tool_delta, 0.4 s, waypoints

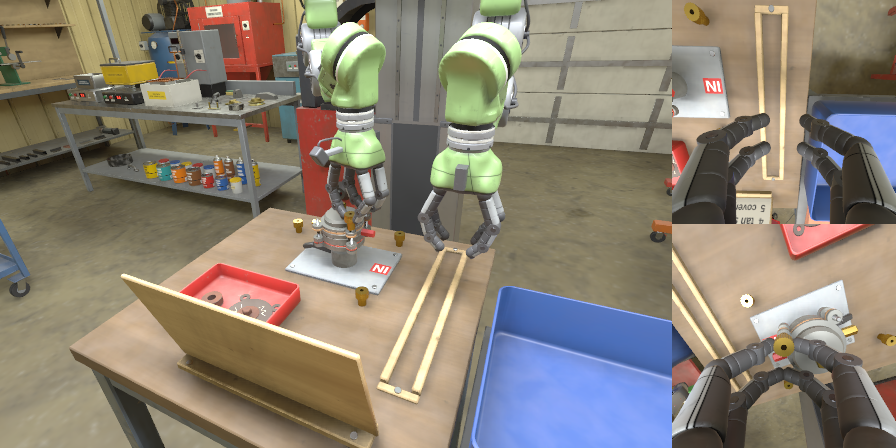R 23 296 600, 0 100 0, -68 0 73, 15, tips 19 -15 146, 18 16 146, -18 5 143, -18 -6 143. L 173 305 500, -1 100 0, 89 0 -45, 32, tips 18 24 147, 18 -24 146, -18 -23 146, -18 24 147. Base. Camera 1251, -3 47 88, 100 5 0

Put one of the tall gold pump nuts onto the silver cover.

R501498499500500509486t500515493i500477490m500488493r500512493 L500500500500500500499t500500500i500500500m500500500r500501500 B500500500
